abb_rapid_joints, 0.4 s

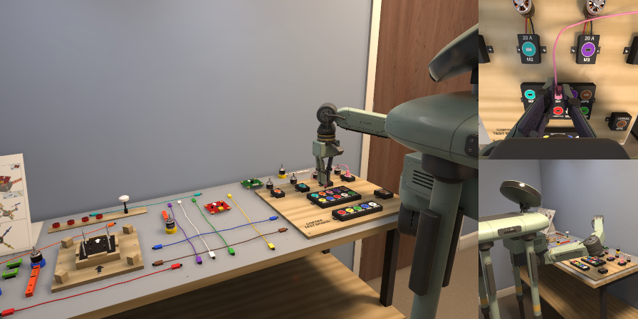R joints 61 104 -74 105 -72 101 -132, 684 -47 74, 0 0 -100, 0 -100 0, 12. Torso joints 544. Base. Camera -256 671 539, 88 -35 -31, -38 -92 -5
MoveAbsJ [60.7,104.1,-74.0,105.1,-71.9,101.3,-131.6], vmax, fine, tool0;
g_MoveTo 12.0;
Set_torso [543.6];
Set_base [0.0,0.0,0.0];

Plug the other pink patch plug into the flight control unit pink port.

MoveAbsJ [62.1,104.1,-73.2,107.2,-71.2,101.4,-130.7], vmax, fine, tool0;
g_MoveTo 6.9;
